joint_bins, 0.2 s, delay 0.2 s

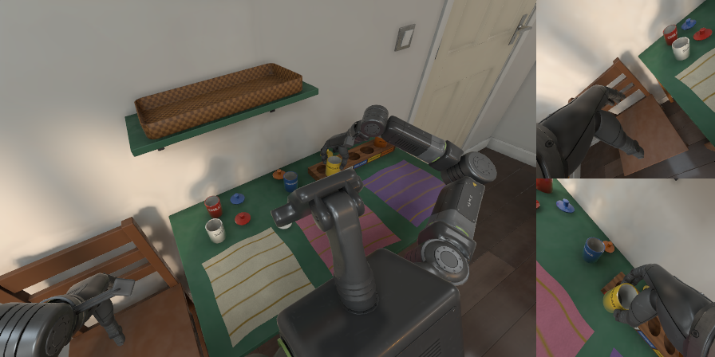R joints 132 70 -77 108 91 -81 23, 565 -309 856, 0 1 -100, 96 29 0, 47, tips 15 17 124, 24 78 125, 6 79 125, -10 42 56, -22 42 51. L joints 152 93 -68 120 101 -108 30, 384 411 923, 0 0 -100, -100 0 0, 96, tips 15 12 123, 21 -106 124, 4 -106 125, -13 -107 122, -28 -104 102. Torso joints 42. Base. Camera 46 190 1416, 69 -30 -66, -48 -87 -10

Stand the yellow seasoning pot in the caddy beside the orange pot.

125 133 129 110 129 130 109 85 128 128 128 128 128 128 128 128 128 128 128 128 128 128 128 128 128 128 128 128 128 128 255 128 128 128 128 128 128 128 128 128 128 128 128 128 128 128 128 128 128 128
